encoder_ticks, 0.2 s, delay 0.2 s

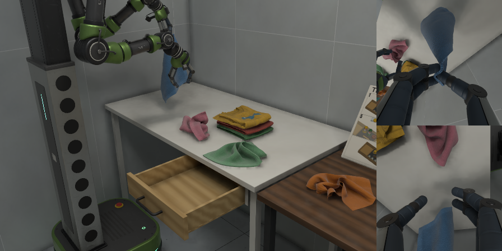R joints -6 -23 116 -9 -46 -150, 417 -177 987, 16 18 -97, -95 29 -10, 43, tips 0 -30 146, 12 30 147, -12 30 147. L joints -34 4 122 -36 -90 -117, 497 15 1172, 26 -20 -94, 81 58 10, 0, tips 0 5 141, 12 -6 144, -12 -6 144. Torso joints 835. Base. Camera -584 -1572 1479, 55 74 -38, 79 -61 -5
1983,1788,3366,1942,1521,344,43,0,-30,146,12,30,147,-12,30,147,1662,2091,3439,1642,1022,722,0,0,5,141,12,-6,144,-12,-6,144,835,0,0,2048

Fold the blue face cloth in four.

1948,1765,3418,1860,1460,373,27,0,-22,145,12,22,147,-12,22,147,1685,2168,3339,1732,1139,571,0,0,-9,134,12,6,138,-12,7,138,835,0,0,2048
